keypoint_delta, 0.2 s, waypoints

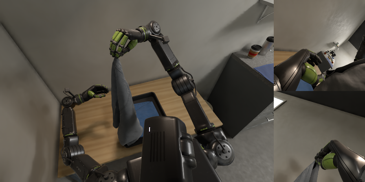R -88 317 465, -59 50 -63, -35 -87 -36, 0, tips 14 43 124, 22 50 125, 5 50 126, -12 47 122, -27 48 109. L -221 656 577, 98 -2 -21, -21 1 -98, 34, tips 15 -23 124, 21 -72 125, 4 -74 125, -12 -76 122, -28 -78 109. Base. Camera 1029, -3 75 66, 100 4 0

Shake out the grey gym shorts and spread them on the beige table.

R500499499500501500500501500t507541474i496474485m500488493r500501500l500500500 L514501513491501480502501493t500505501i500497500m500498501r500500500l500500500 B500500500
